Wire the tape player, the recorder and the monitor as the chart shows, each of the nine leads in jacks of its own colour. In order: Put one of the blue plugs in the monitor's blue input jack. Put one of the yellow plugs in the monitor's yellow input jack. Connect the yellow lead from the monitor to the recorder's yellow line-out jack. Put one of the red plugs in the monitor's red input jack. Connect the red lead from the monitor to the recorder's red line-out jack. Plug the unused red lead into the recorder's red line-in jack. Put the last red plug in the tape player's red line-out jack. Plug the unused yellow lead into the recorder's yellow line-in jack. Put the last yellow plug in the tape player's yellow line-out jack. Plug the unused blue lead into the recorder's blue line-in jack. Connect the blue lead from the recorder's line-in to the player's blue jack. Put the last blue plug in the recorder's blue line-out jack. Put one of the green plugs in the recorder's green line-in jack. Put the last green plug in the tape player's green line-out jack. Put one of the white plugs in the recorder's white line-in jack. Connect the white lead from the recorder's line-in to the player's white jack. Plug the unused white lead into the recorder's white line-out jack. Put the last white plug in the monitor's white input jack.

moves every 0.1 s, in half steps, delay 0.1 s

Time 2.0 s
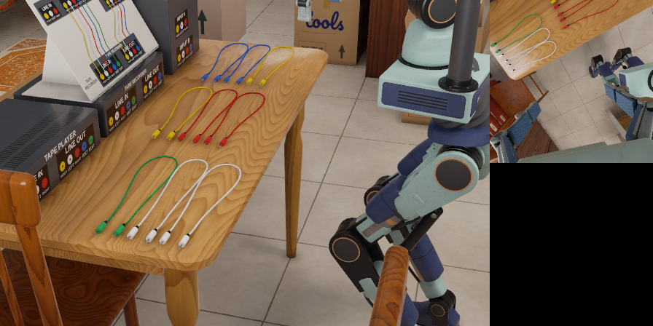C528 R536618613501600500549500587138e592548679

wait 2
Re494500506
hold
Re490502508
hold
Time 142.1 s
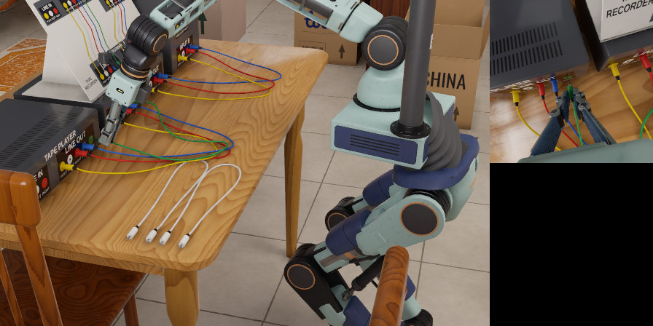C528 R419699639460591512528500596011e505615693

R490500503502498499500
R489502504
R489500504500498500500
R490500503
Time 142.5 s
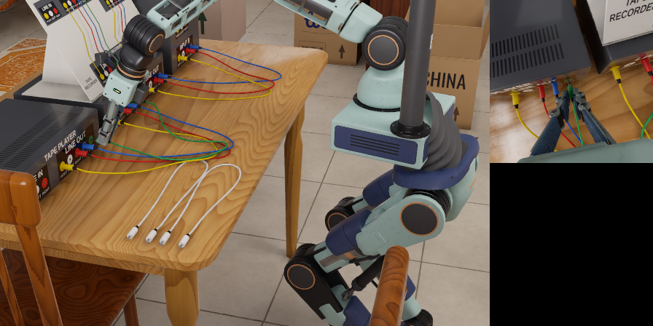C528 R417699639460591512527499596011e504616692

R490498503
R490498503
hold
hold
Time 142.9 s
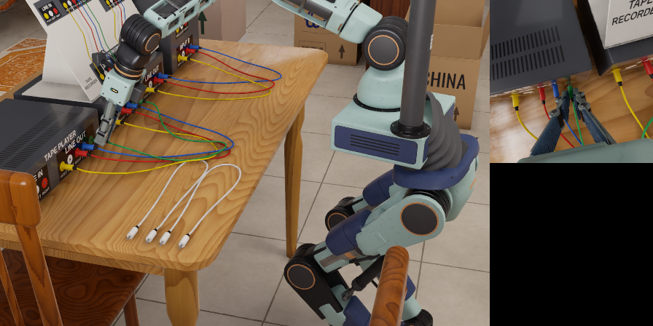C528 R416699640461591511527500596011e504617692

R489500504
R481500506
R479500507
R476500506
hold
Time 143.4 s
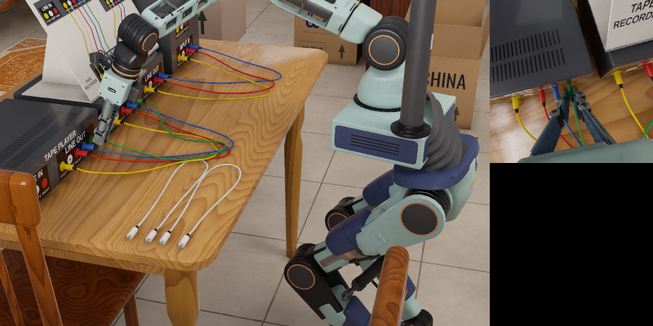C528 R414699640461591511527499596011e503618691

hold
R492500502
R498500501
R502500499
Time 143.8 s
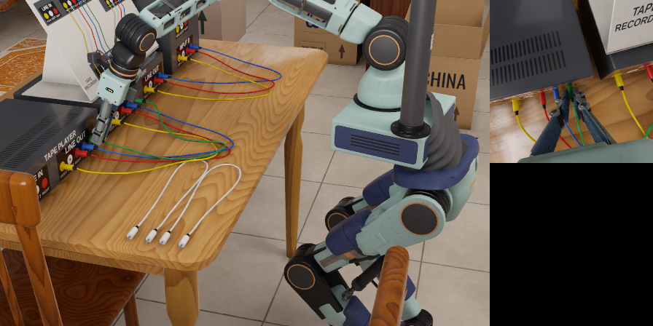C528 R413699640461591511527499596011e503618691

R503500498
Re500504504
hold
R503498498
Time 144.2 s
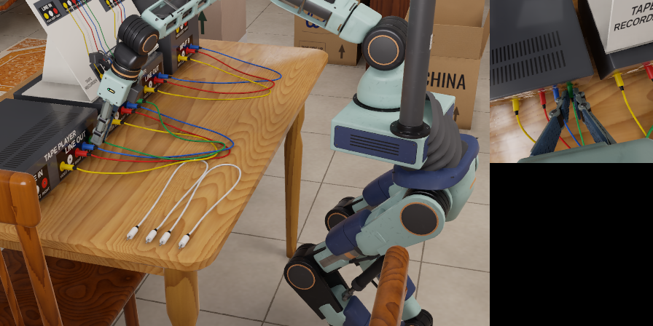C528 R413699640459591512527500596011e503618692

hold
R503498498500500500510
hold
hold
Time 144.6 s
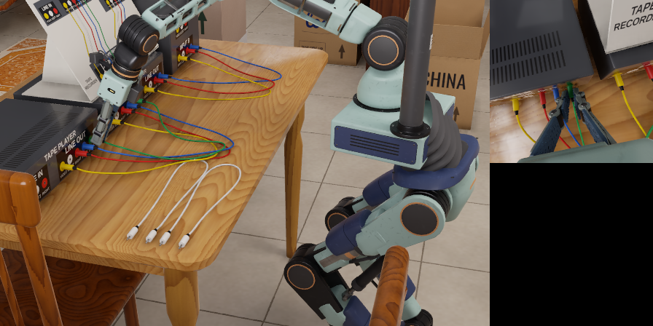C528 R414699640459591512527500596014e503618692

hold
R503498498
R516482491
R531466478500498500500
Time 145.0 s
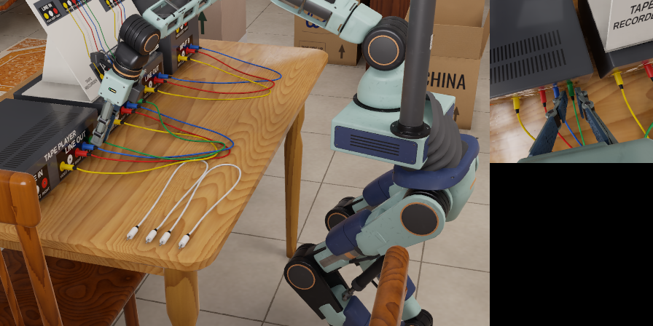C528 R415698639459591512527500596021e504616692

R545460450500484500500
R549466420500470500500e510478494
R543480400500454500500e500496491
R537492390501442497500e491510489
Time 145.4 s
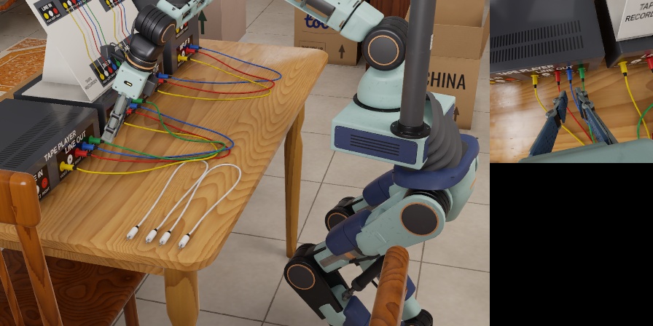C528 R425690624457590503506500600021e506611690

R533498390501436497500e486520487
R531500391499434498500e483526486
R528500395498432501500e481532486
R525502397498430501500e477538479
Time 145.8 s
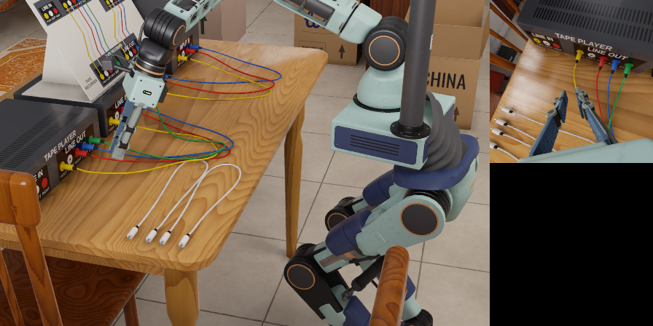C528 R431690603461591486464499593021e504614688

R523502398499432498500e475542468
R524502395499432498500e474548457
R526504391500434500500e474554446
R527506389498436501500
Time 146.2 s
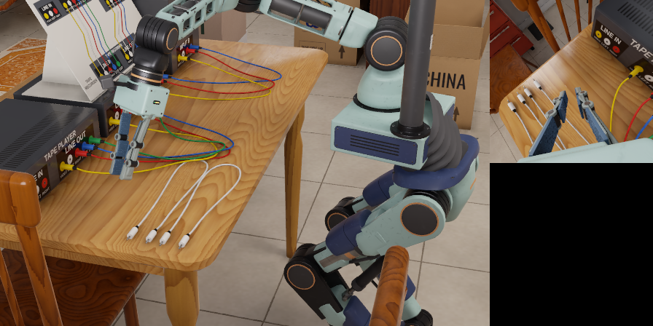C528 R437690578476591467419500559021e497626677

R526514394498444501500
R524520407498456501500
R518524430500472500500
R512522456501486502500
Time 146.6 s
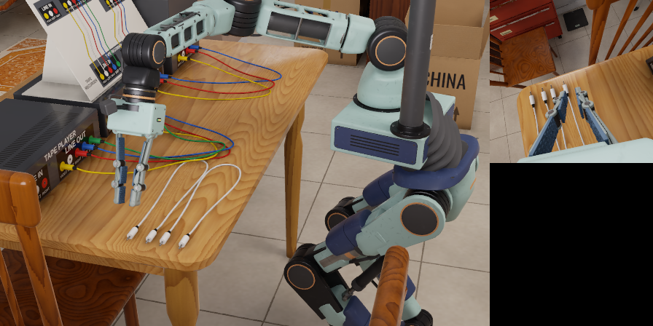C528 R442694558488591460404501529021e495634661

R507516480498494501500
R502510495
hold
R500502500
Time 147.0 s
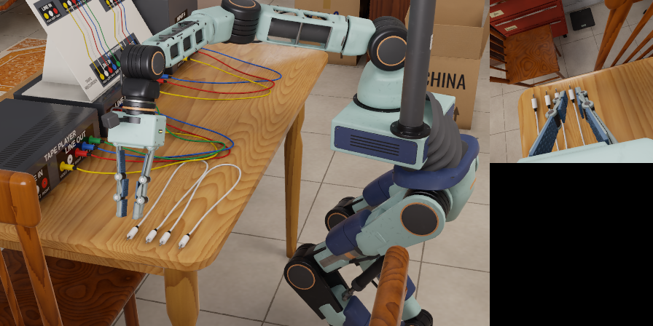C528 R443697555489591459404501527021e495636659

hold
hold
hold
R504518503e497512506
R508534502501502502500e496516509
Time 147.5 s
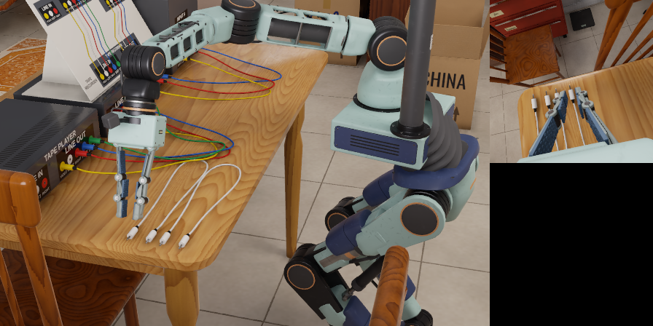C528 R443697555489591459404500527021e494637659

R505538502
R503528501
R498524501
R500518500
